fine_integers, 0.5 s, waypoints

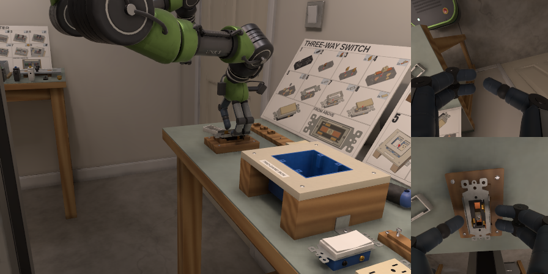R 462 1 39, 0 0 -100, 2 -100 0, 42, tips 0 -30 129, 12 29 131, -12 29 131. L 455 368 172, 0 0 -100, 34 94 0, 9, tips 0 14 129, 12 -13 130, -12 -12 131. Base. Camera 80 -762 310, 35 88 -32, 93 -37 2
46191,83,3883,-31366,-253,54,4195,0,-3000,12938,1151,2904,13103,-1152,2905,13119,45467,36834,17167,5427,30944,20,883,0,1356,12928,1151,-1266,13037,-1152,-1206,13067,0,0,0

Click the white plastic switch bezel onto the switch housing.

46193,117,6897,-31364,-387,49,4269,0,-3006,12930,1151,2917,13093,-1151,2918,13110,45526,33582,18157,6823,30683,138,4202,0,3056,12928,1152,-2866,13037,-1152,-2906,13067,-15,-9,-1
